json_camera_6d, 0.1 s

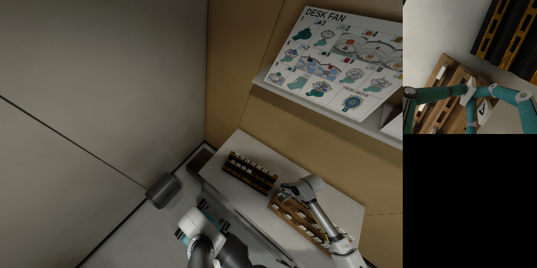R 541 405 897, 0 56 83, 65 -63 42, 3, tips 0 -10 198, 3 6 197, -5 6 197. Base. Camera 1127, -1 -56 -83
{"arm": {"position": [0.541, 0.405, 0.897], "rotation": [-0.759, -0.539, 0.365, 0.651, -0.632, 0.420], "gripper": 0.003, "thumb": [0.000, -0.010, 0.198], "index": [0.003, 0.006, 0.197], "middle": [-0.005, 0.006, 0.197]}, "base": [0.000, 0.000, 0.000]}

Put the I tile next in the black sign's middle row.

{"arm": {"position": [0.501, 0.357, 0.917], "rotation": [-0.782, -0.517, 0.349, 0.624, -0.650, 0.433], "gripper": 0.039, "thumb": [0.000, 0.019, 0.185], "index": [-0.023, -0.019, 0.179], "middle": [0.023, -0.017, 0.179]}, "base": [0.000, 0.000, 0.000]}
